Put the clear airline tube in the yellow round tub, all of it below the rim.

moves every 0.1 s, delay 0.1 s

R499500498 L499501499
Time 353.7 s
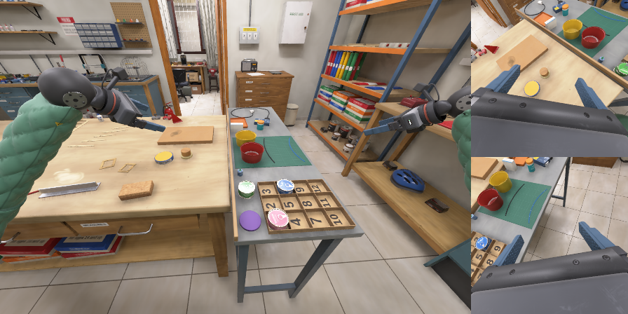C536 R630566389462565566583494555110e670622268 L428553381539560570566535433110e327602290

R490502500499501500500
R476505502497503499500
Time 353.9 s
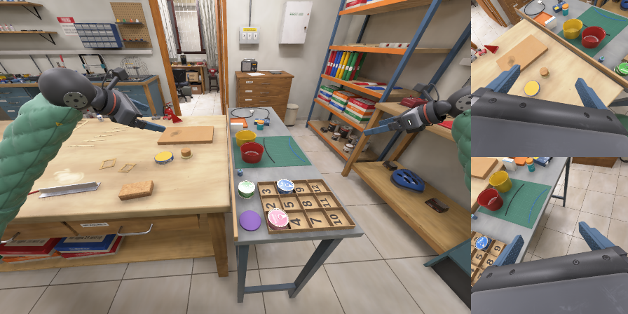C536 R627567390463566565584494554110e670622269 L428553382539560570566535433110e327602290

R462508504495505499500e493496523
R453510505494507499500e489497531 L498500498
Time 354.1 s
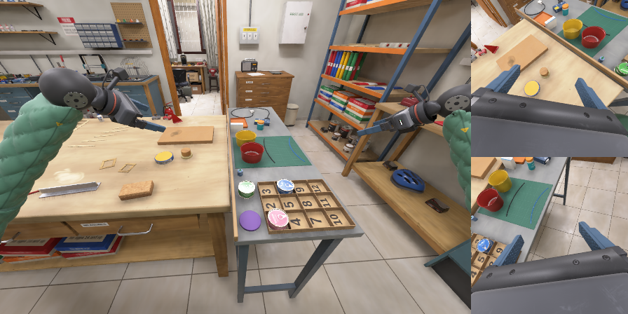C536 R621568391465568564585495552110e669621271 L428553382539560570566535433110e327602290

R447512506493507499500e485498537
R448511506493507498500e482499540
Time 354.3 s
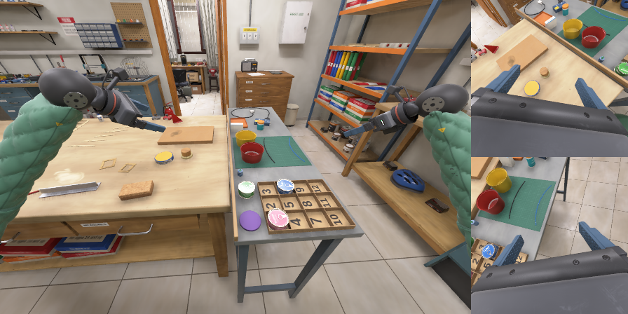C536 R610571392469572562588497547110e667620277 L428553381539560570566535433110e327602290

R448511505493507498500e478500543
R448512506493507499484e473502545
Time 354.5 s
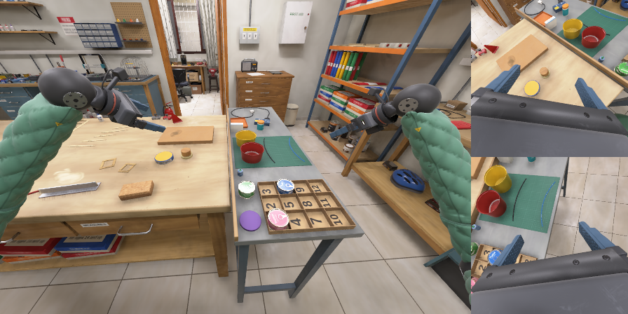C536 R599573394474576560591498542110e664619285 L428553381539560570566535433110e327602289

R448511506493507499500e479493542 L500500499
R448511506493507499469e485484539
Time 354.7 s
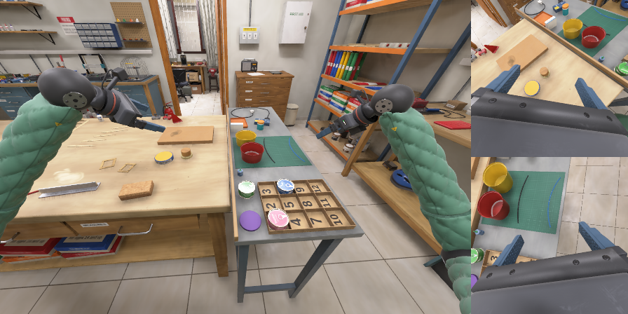C536 R587576396478579557593499537107e660618293 L428553381539560570566535433110e327602289

R449511505493507499500e490475537 L500499498
R449512505493507499478e485477539
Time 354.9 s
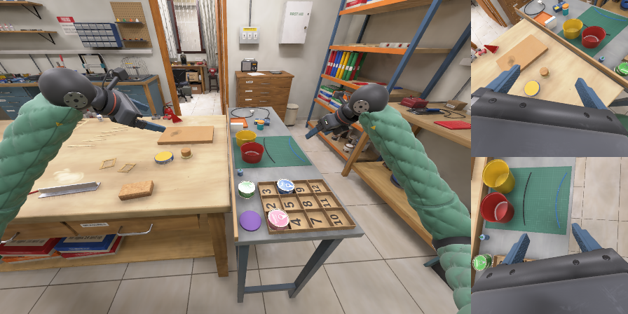C536 R576578397482582554595500532079e659612300 L428553381539560570566535433110e327602290

R449511506493506499500e482475540
R448511506493506499485e481471541
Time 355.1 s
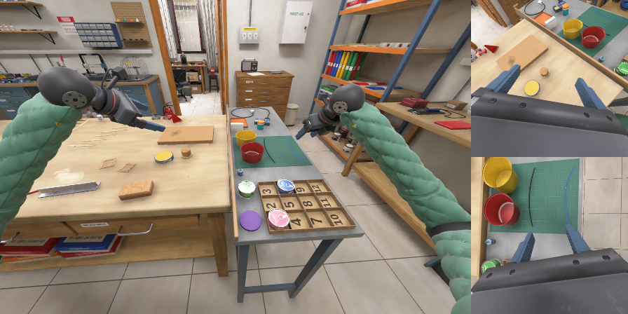C536 R563581399486586549596500526053e656606308 L428553381539560570566535433110e327602290

R449512506493507499500e476475541
R448513506492507500484e472475542
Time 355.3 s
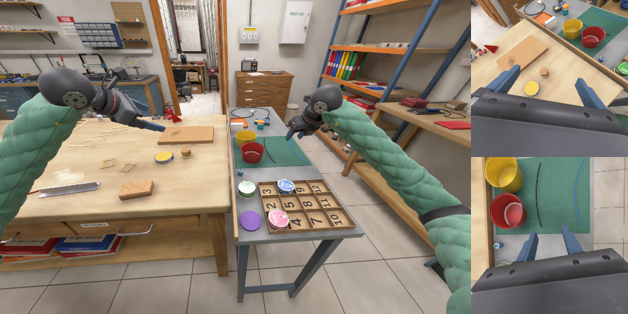C536 R554583400489588546598500522048e653599316 L428553381539560570566535433110e328602290

R448512506492507500500e471470541
R449511506493507499485e467472540
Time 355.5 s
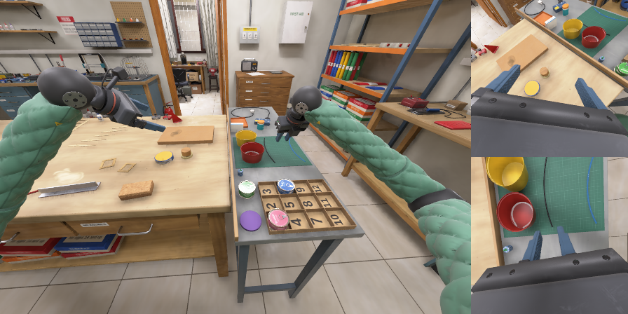C536 R543586401492591541599501517032e647592324 L428553381539560570566535433110e328602289

R449511506493507499500e464472539
R448512506493507499500e460475538
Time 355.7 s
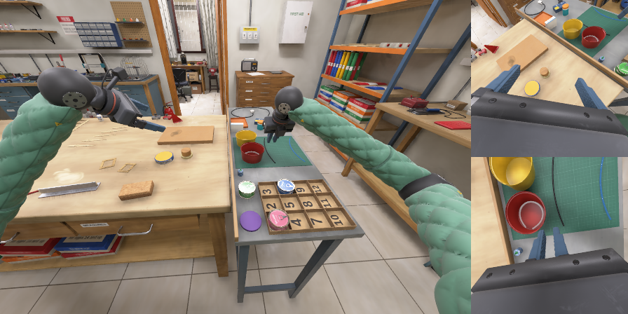C536 R532589403495593537599500511016e641585332 L428553381539560570566535433110e328602289

R453511506494506500500e462477533
R459510505494505500500e462487528
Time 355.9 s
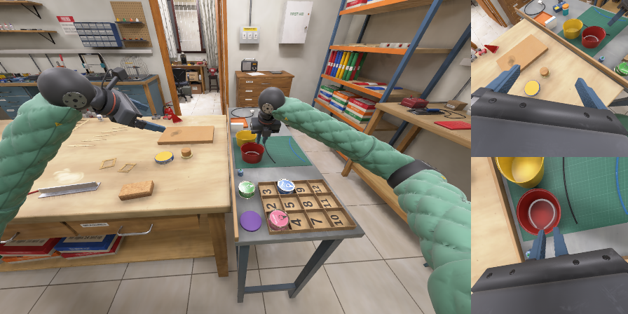C536 R521592404498595533600500506016e633579339 L429553381539560570566535433110e328602289

R475505503496504500500e472498518
R489502500
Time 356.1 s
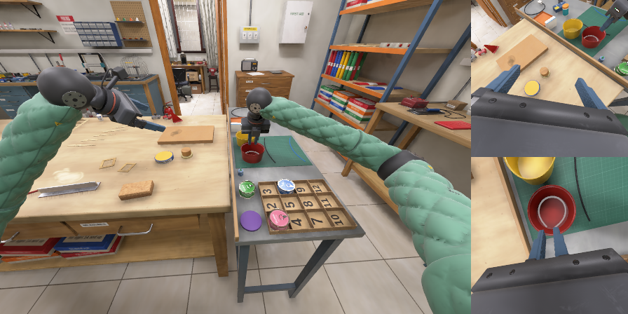C536 R515593405500596529600500503016e628577343 L429553381539560570566535433110e328602289

hold
hold
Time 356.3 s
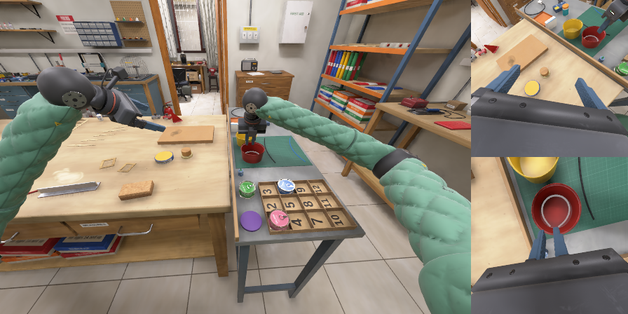C536 R515593405499596529600500503016e628577343 L429553381539560570566535433110e328602289

hold
hold
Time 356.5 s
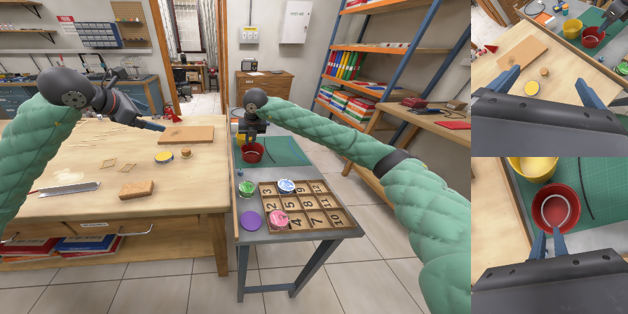C536 R515593405499596529600500503016e627577343 L429553381539560570566535433110e328602289

R500508508495501501500e493494505
R501517517489503501500e489491508
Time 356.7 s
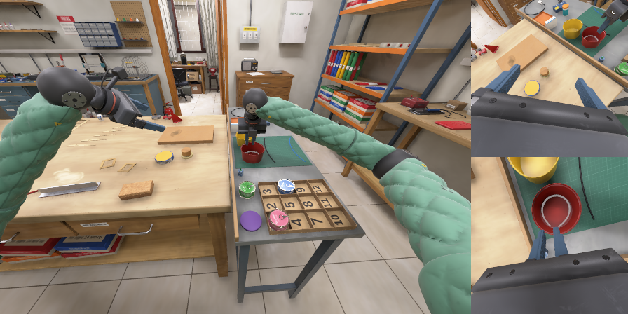C536 R514594407499596526600500502016e627576344 L429553381539560570566535433110e328602289

R501524522486504501500 L501500499
R500528522485504501500
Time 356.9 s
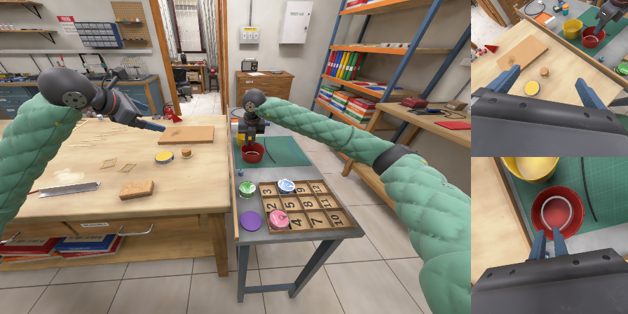C536 R514599412499599516600501499016e625574345 L429553381539560570566535433110e328602289

R498531516487503501500
R497531507492501500500
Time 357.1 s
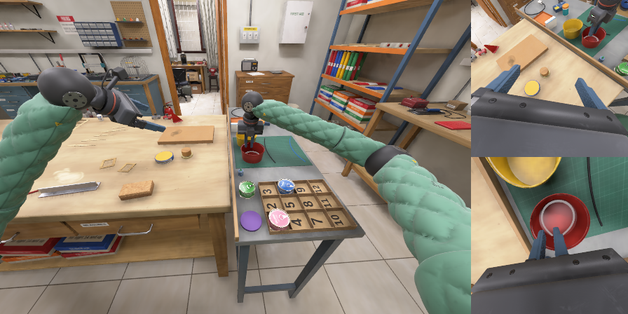C536 R514608416499600504600501496016e621577347 L429553381539560570566535433110e328602289

R497530501495500499500
R498524499497500499500
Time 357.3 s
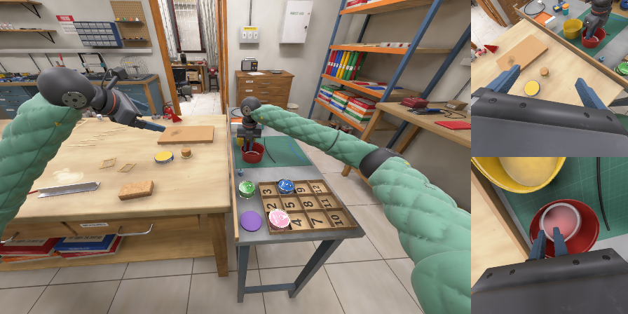C536 R513613416500600501600500496016e619580347 L429553380539560570566535433110e328602289

R499518499498500500500
R501512499
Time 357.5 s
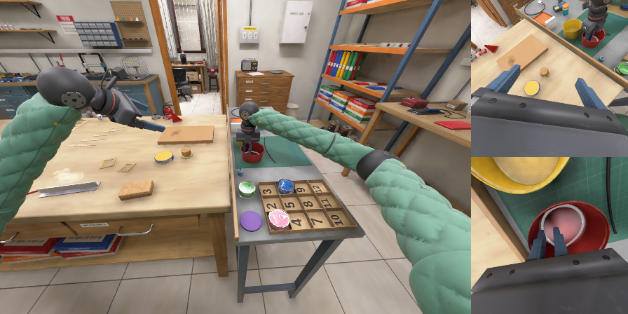C536 R513617416500600500600500496016e618582347 L429553380539560570566535433110e328602289

R504507497
R507502494
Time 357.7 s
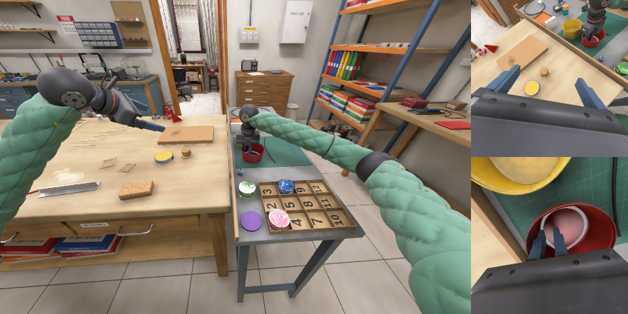C536 R514618416500600500600500496017e619583346 L429553381539560570566535433110e328602289

R509500492
R510500491
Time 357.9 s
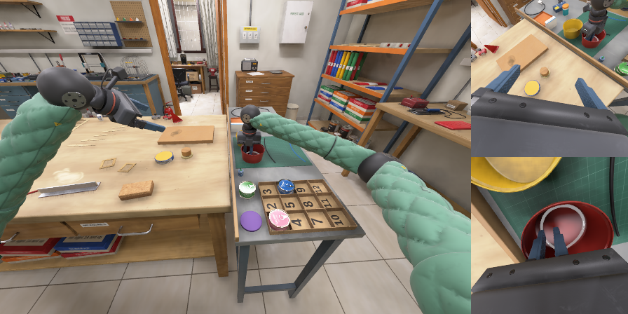C536 R515618415500600500600500496016e621583345 L429553381539560570566535433110e328602289

R509498493500498500500
R506496495500496500500
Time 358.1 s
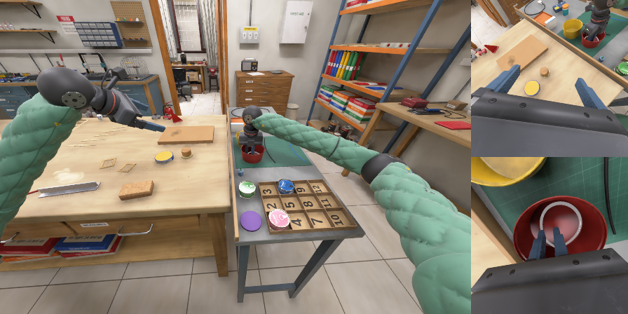C536 R517618413500600500600500498016e623583344 L429553381539560570566535433110e328602289

R499495498500493500500
R492495501500490500500
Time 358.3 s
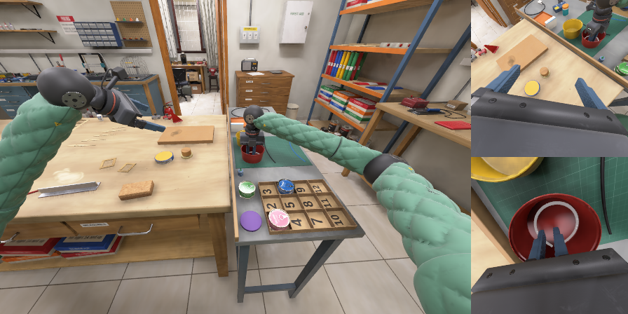C536 R517617413500600500600500502016e623582344 L429553381539560570566535433110e328602289

R488497502500489500500
R488499502500491500500
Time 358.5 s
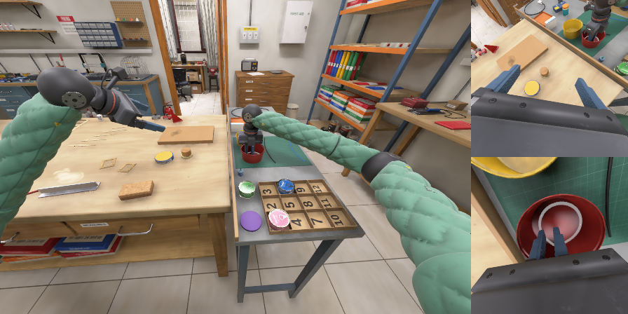C536 R514616414500600500599500511016e621582346 L429553381539560570566535433110e328602289

R493500501500494500500
hold
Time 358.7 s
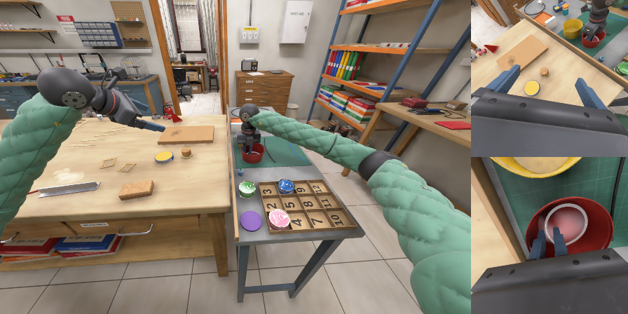C536 R512616414500600499599500516016e619581347 L429553381539560570566535433110e328602289

hold
hold
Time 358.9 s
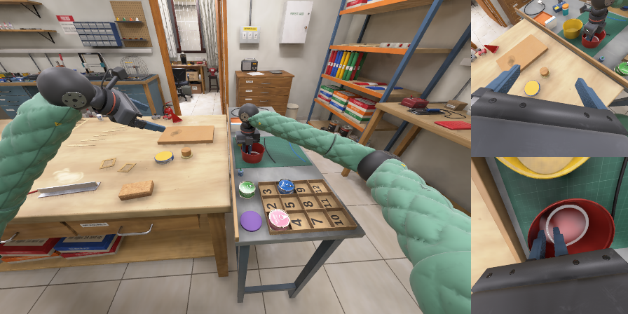C536 R512616414500600500599500516016e619581347 L429553381539560570566535433110e328602289

L501499499
hold
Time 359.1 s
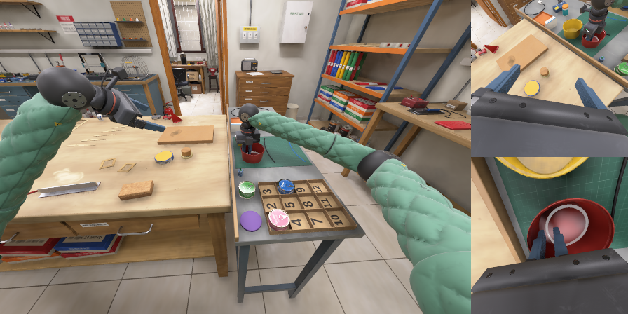C536 R512616414500600500599500516016e619581347 L429553381539560570566535433110e328602289

R501500498
hold
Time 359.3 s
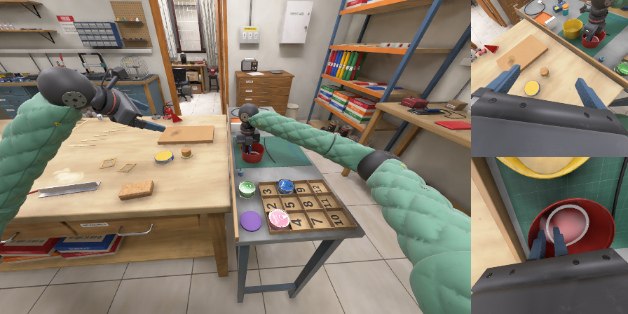C536 R512616414500600500599500516016e619581347 L429553381539560570566535433110e328602289

R501500498 L501499498
hold
hold
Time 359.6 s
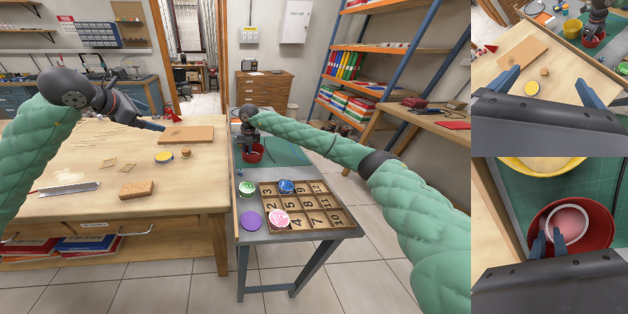C536 R512616414500600500599500516016e619581347 L429553381539560570566535433110e328602289

hold
R500503499
R500506499501501500500
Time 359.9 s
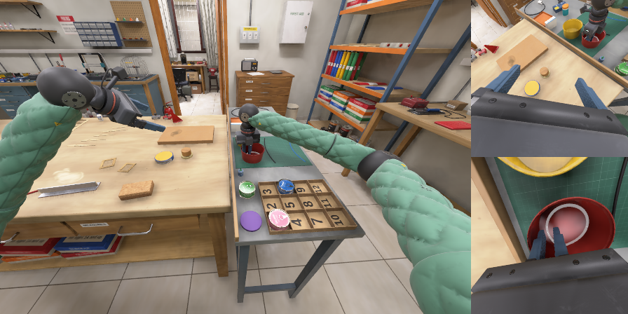C536 R512617414500600500599500516016e619582347 L429553381539560570566535433110e328602289

R501506499
R501504499
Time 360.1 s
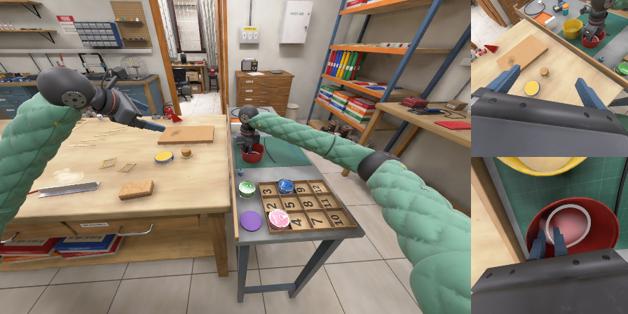C536 R512618414500600500599500515016e620582346 L429553381539560570566535433110e328602289

hold
hold
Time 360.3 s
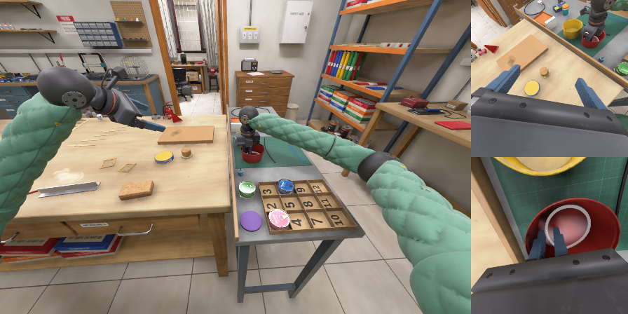C536 R512619414500600500599500515016e620583346 L429553381539560570566535433110e328602289

R501500499500500501484
hold
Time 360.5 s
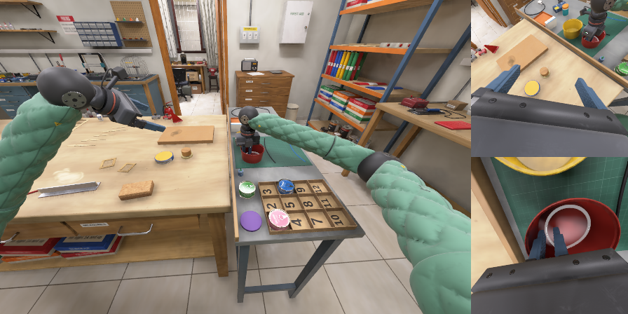C536 R512619414500600500599500515016e620583346 L429553381539560570566535433110e328602289

R501500498500500500500
hold
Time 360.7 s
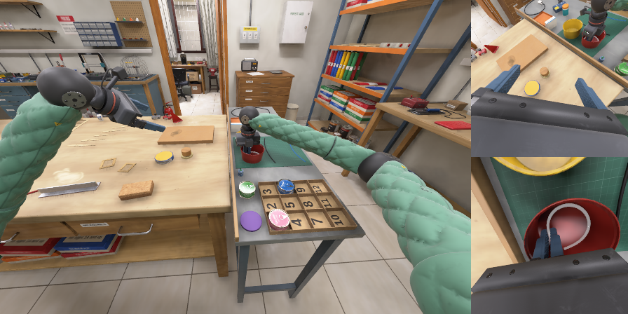C536 R512619414500600500599500515004e620583346 L429553381539560570566535433110e328602289

R500500499
hold
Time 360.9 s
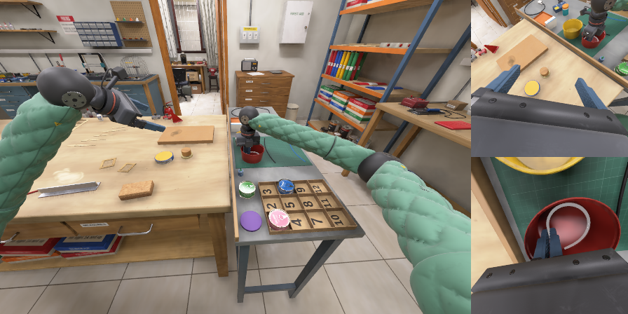C536 R512619414500600500599500515004e620583346 L429553381539560570566535433110e328602289

hold
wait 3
R502490499
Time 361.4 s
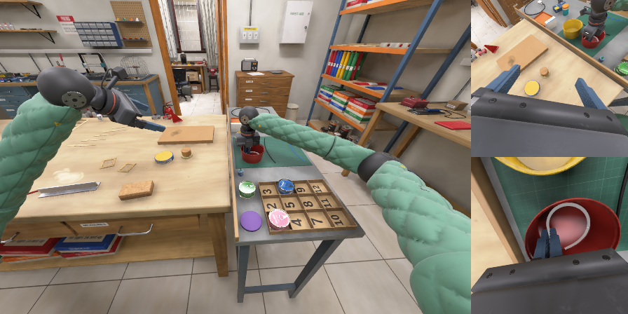C536 R512619414500600500599500515004e620583346 L429553381539560570566535433110e328602289

R503479499
R504469500
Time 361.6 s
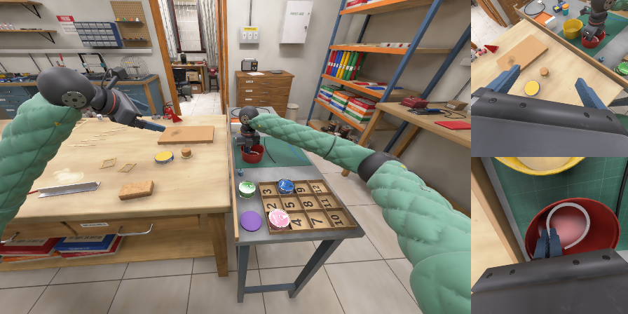C536 R513616414500600500599500515004e620581346 L429553381539560570566535433110e328602289

R505464500502500501500e497477506
R505457502507500502500e504465504
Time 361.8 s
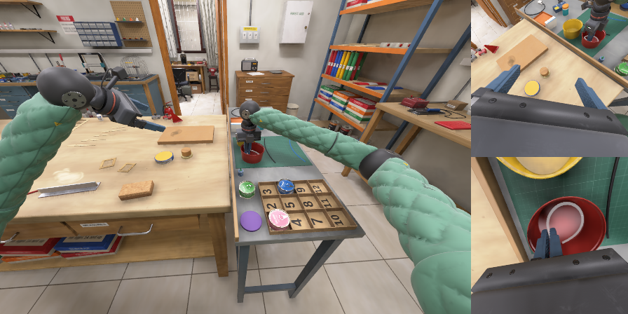C536 R514607414499600501599500515004e621575347 L429553381539560570566535433110e328602289

R506452503511500502500
R506449504512500503500
